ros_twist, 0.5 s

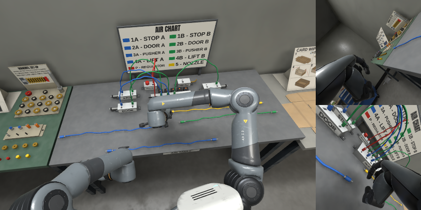R 533 -183 79, -12 -30 -95, 84 -53 6, 10, tips 17 28 107, 26 65 109, 6 44 75, -13 40 66. L 467 280 81, 22 59 -78, -60 -55 -59, 9, tips 18 -28 108, 26 -65 109, 6 -44 74, -13 -40 67. Base. Camera 88 97 854, 57 -29 -77, -49 -87 -3

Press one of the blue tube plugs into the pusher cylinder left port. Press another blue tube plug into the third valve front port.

right_twist: {linear: {x: 0.020, y: 0.015, z: -0.017}, angular: {x: -0.39, y: 0.15, z: 0.00}}
right_gripper: {position: 0.010}
right_thumb: {thumb_x: 0.000, thumb_y: 0.000, thumb_z: 0.000}
right_index: {index_x: 0.000, index_y: 0.000, index_z: 0.000}
right_middle: {middle_x: 0.000, middle_y: 0.000, middle_z: 0.000}
right_ring: {ring_x: 0.000, ring_y: 0.000, ring_z: 0.000}
left_twist: {linear: {x: 0.241, y: 0.072, z: -0.020}, angular: {x: 0.29, y: 0.43, z: -0.50}}
left_gripper: {position: 0.010}
left_thumb: {thumb_x: 0.000, thumb_y: 0.000, thumb_z: 0.000}
left_index: {index_x: 0.000, index_y: 0.000, index_z: 0.000}
left_middle: {middle_x: 0.000, middle_y: 0.000, middle_z: 0.000}
left_ring: {ring_x: 0.000, ring_y: 0.000, ring_z: 0.000}
cmd_vel: {linear: {x: 0.000, y: 0.000}, angular: {z: 0.000}}
